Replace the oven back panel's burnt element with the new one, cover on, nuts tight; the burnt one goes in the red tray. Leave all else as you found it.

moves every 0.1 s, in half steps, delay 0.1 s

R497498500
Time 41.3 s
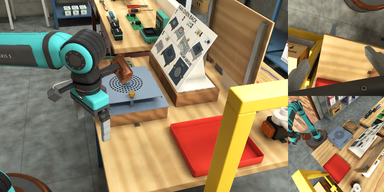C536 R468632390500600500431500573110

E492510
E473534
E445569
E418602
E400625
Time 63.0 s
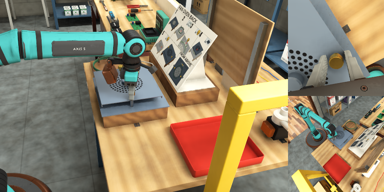C536 R492669479500600500492500400034

R496496500500514500500
R496496500500556500500
R496496500500600500500
R498498500500632500500
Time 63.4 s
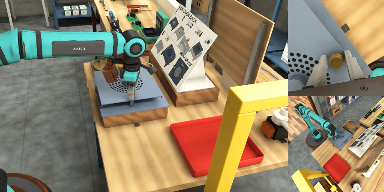C536 R492669479500600500478500402034

R497498499500646500500
R497498499500650500500
R497498500500652500500
R497496500500652500500
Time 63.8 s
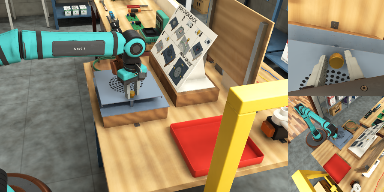C536 R492669479500600500416500446034

R497496501501652498500
R498496500500652498500
R496498500500652498500
R496498499500652500500
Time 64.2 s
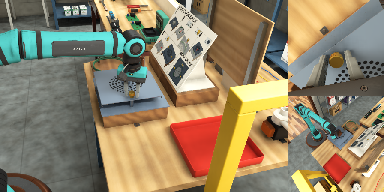C536 R492669479500600500404500526034

R497498499500652500500
R497498499500652500500
R497498500500654500500
R497498501500654500500
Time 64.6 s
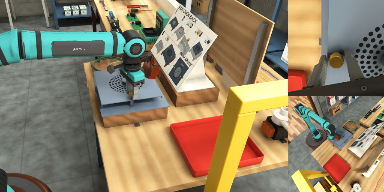C536 R492669479500600500455500589034

R497496501500652500500
R498496500498652500500
R498496500498652500500
R498498501498652501500
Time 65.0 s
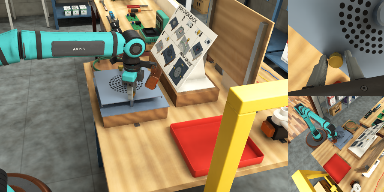C536 R492669479500600500536500593034

R498498501500652500500
R497498500500652500500
R497498500500652500500
R496496500500652500500
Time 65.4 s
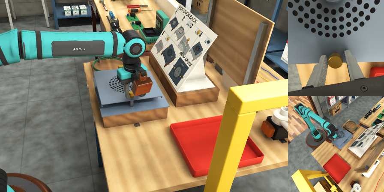C536 R492669479500600500589500545034

R498498501500652500500
R498496500500652500500
R498498500500638502500
R497498499501598502500
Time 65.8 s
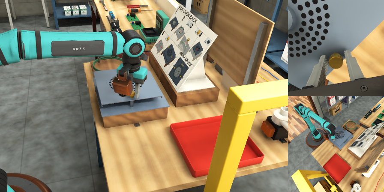C536 R492669479501600500589500455034

hold
hold
R497496500500504500466
hold
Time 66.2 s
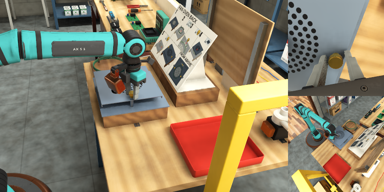C536 R492669479500600500570500428032

hold
hold
R497496500499486499500
R497496500499444499500
R497496500499400499500
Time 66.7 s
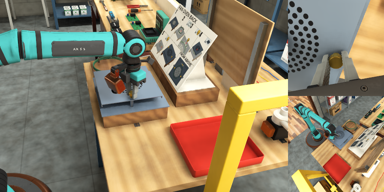C536 R492669479500600500572500431023

R499496498499368498500
R497496499499354498500
R497494499499350498500
R498494500500348498500
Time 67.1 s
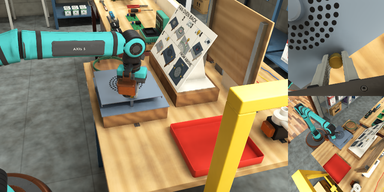C536 R492669479500600500600500493023

R498494500500348498500
R498494500500348498500
R498494499501348498500
R498494499501348498500
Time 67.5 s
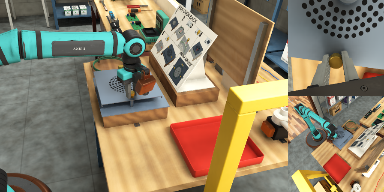C536 R492669479500600500573500569023

R500492500502348499500
R500492500502348499500
R500492500502346499500
R498492500502346500500
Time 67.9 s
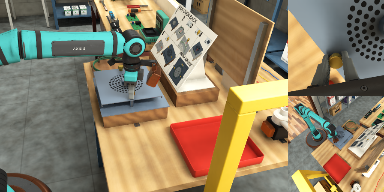C536 R492669479500600499498501600023

R498492500502348500500
R500492500502348501500
R499490502502348501500
R499490501501348501500
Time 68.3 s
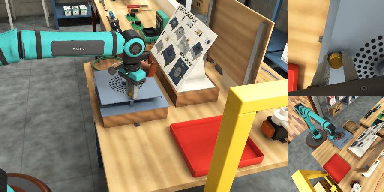C536 R492669479500600500424501565023

R498490501501348502500
R498490501500348500500
R498490500500348500500
R498490500500348500500
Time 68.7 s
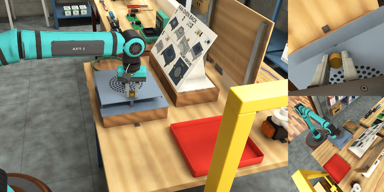C536 R492669479500600500401500487023

R498492500500348500500
R498496499500348500500
R497496500500348500500
R497496500498360501500
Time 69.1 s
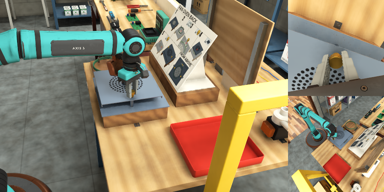C536 R492668479501600500435501424023

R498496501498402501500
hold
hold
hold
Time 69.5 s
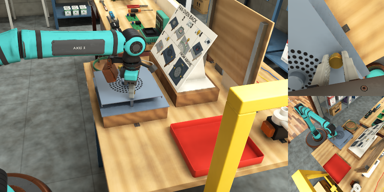C536 R492667479500600500491500400023

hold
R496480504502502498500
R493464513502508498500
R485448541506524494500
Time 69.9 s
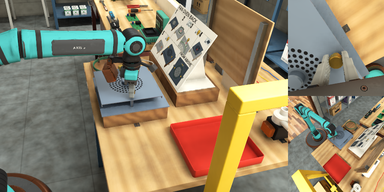C536 R492667479500600500492500400023

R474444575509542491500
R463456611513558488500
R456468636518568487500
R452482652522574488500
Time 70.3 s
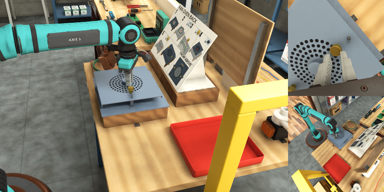C536 R488659491505600504470505405008

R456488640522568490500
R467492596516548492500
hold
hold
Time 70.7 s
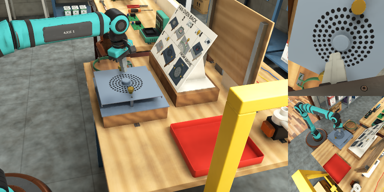C536 R482657511513599510440516421000

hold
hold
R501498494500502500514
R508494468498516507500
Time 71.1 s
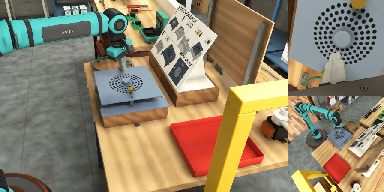C536 R482657512514598511439517423000

R519492437496534514530
R531488402492552519500
R539486383490564522510
R538486387489560520500
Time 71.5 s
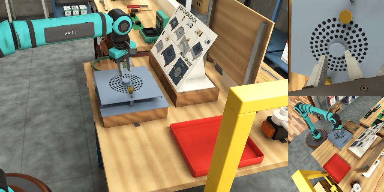C536 R485656502509599507425511435043

R530488407489550517500
R518492440492532512500
hold
hold
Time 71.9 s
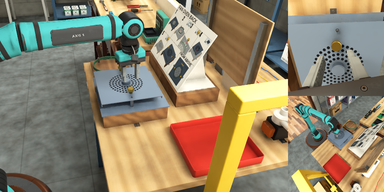C536 R490655488500600501410501456044

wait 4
R496496500
hold
hold
R496518500
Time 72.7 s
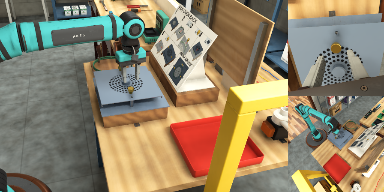C536 R490655487500600500409500458044

R496538500
R498554499
R498556499
R498548499
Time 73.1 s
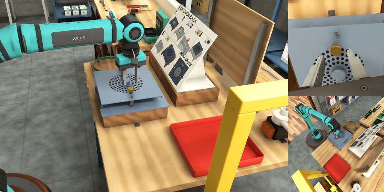C536 R490659487500600500409500458044

R496540498
R496528500
R497518501
R497508501
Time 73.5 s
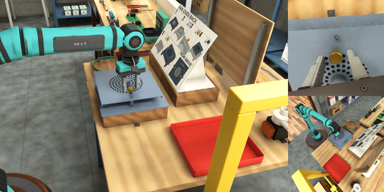C536 R490667487500600500409500458044

hold
hold
R498496499500500500460
R498496499500500500460
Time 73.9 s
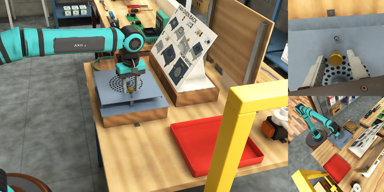C536 R490668487500600500409500458044

R498498499500500500460
R498498499500500500476
hold
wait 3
R496480505501502498500
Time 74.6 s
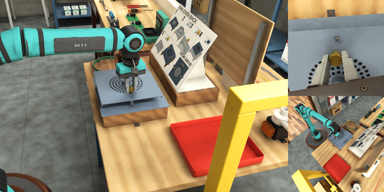C536 R490668487500600500409500458024

R491462514502506496500
R483442541505514494500
R473434573509524489500
R462444612515532487500
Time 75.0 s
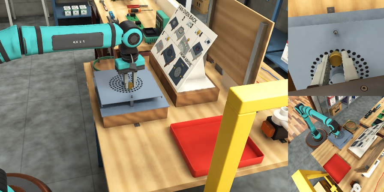C536 R489663491502600501408502461024

R454460639517538483500
R449478656520542484500
R446486663523542484500
R445490666523542487500
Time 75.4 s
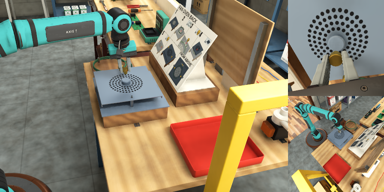C536 R482657512511599508402512482024

R443494665520542491500
R441496663512544501500
R440500660506544510500
R440502660501544516500
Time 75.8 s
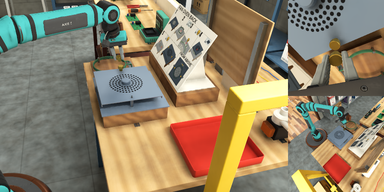C536 R474656538518597514402517507024

R439508657498542518500
R439526651495542519500
R443550642494542518500
R452588617492544517500
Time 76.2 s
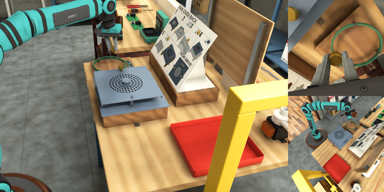C536 R465658562511599509405508529024

R463620589493544517500
R472634559493542516500
R481632538494536514500
R488606520494526510500
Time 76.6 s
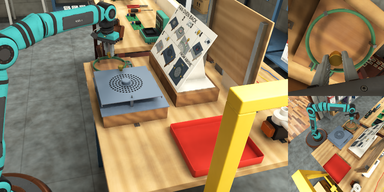C536 R459676577504600503414502551024

R492580510496518505500
R495554503
R497538500498504501500
R499526498
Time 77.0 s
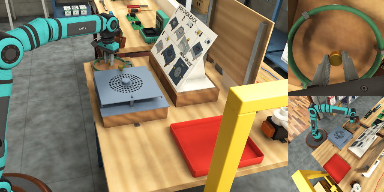C536 R457689579501600500419500559024

R500518497500500500517
hold
hold
hold
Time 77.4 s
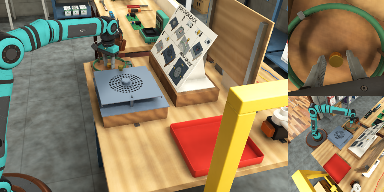C536 R457693579500600500420500559041

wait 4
R500498497
R502498496
hold
hold
hold
R500466497500504500500
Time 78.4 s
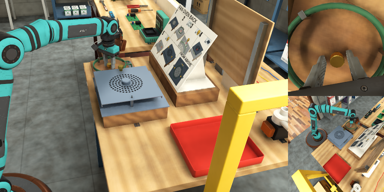C536 R458693579501600500420500559041

R500432497502516499500
R504400492504552499500
R506388485508592497500
R508384479510622496500
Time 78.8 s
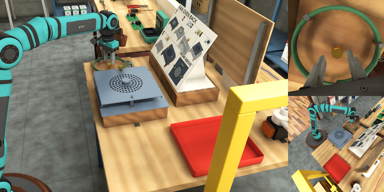C536 R458683578501600501429500570041

R511382475514636496500
R514384469515640498500
R520392458517640500500
R526410439518640501500
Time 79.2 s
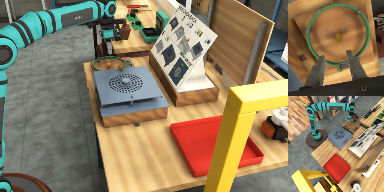C536 R460665575505600506494494600041

R531430423520640503503
R538456407522640505500
R543474395521640508500
R543488391514640512500
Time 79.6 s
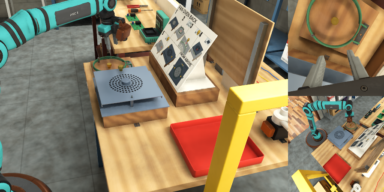C536 R465655563510599512564485575044

R542496389506640520500
R540498388497638524500
R539502388492636527500
R532502400488620522500
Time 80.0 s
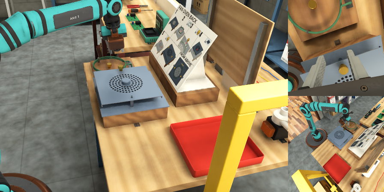C536 R472654546508599508599491508044

R525502418488598518500
R516500446490564510500
hold
hold
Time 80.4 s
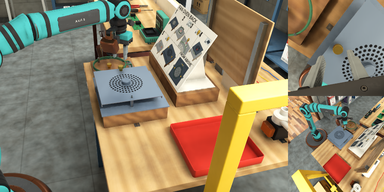C536 R476654533501600501591500458044

hold
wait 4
R496498500
hold
hold
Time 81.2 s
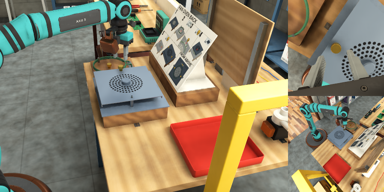C536 R476655533500600500590499455044

R497520499
R499542498
R499558498501500502500
R499558498
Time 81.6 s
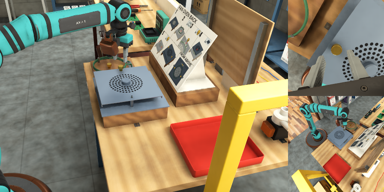C536 R476658533500600500590499456044

R497550499
R497540499
R497528499
R499518498
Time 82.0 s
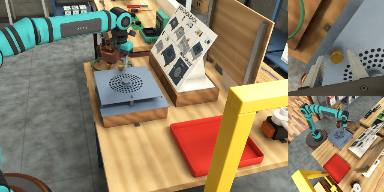C536 R476667533500600500590500456044

hold
hold
hold
R497498499500500500460
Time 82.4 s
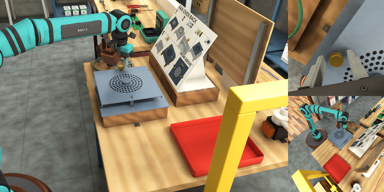C536 R476669533500600500590500456044

R498498501500500500460
R498498501500500500463
hold
R497496499500492500500
R497496499502454499500
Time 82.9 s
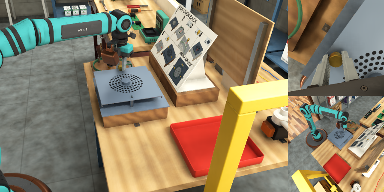C536 R477669533500600500590500455024

R497496499502408499500
R496496502502372499500
R496496501502354499500
R496496500502348500500
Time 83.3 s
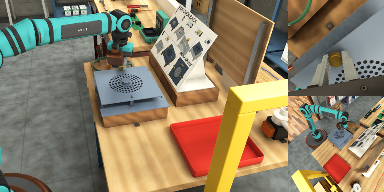C536 R477669533500600500600500491024

R496496502502346500500
R496498501502346501500
R496498500502348501500
R494498500501348499500
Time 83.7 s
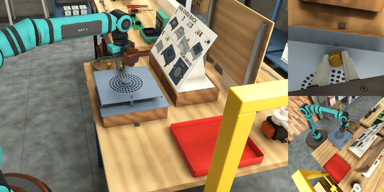C536 R477669533500600500574500567024

R496498501502346499500
R494498501502346499500
R494498499502346500500
R494498500502346500500
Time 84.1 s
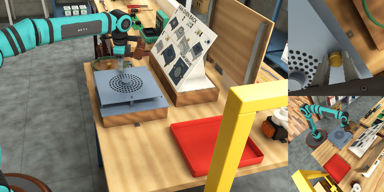C536 R477669533500600500500500600024

R494498499502346500500
R494498499499346502500
R494498498499346502500
R494498500501346501500
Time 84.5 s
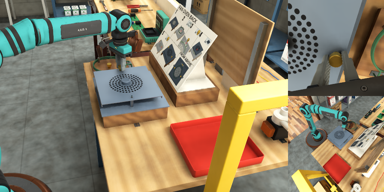C536 R477669533501600500426501567024

R495498499501346502500
R495498497500346500500
R496498498500346500500
R496498498500348500500
